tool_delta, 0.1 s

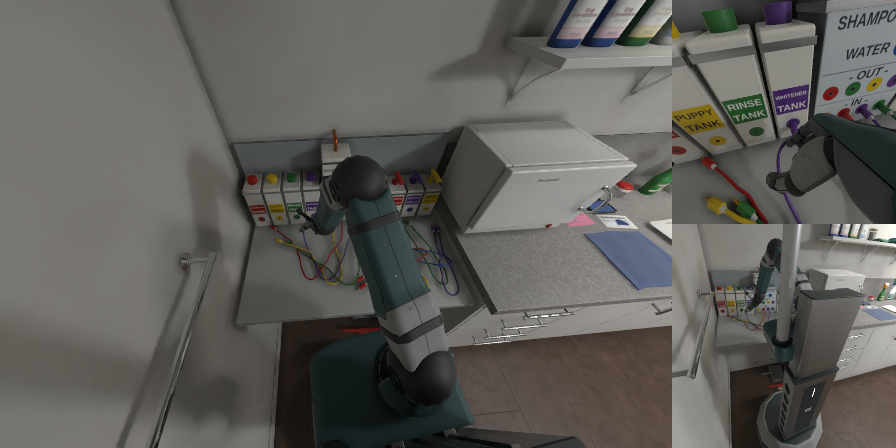R -139 734 611, -67 73 11, 43 26 87, 28, tips 15 27 124, 10 96 125, 6 44 74. Base. Head -10 49. Camera 1661, 0 76 65, 100 0 0

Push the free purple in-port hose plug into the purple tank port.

R516488513501497490472t500501500i510441488m500500500 B500500504 E499500
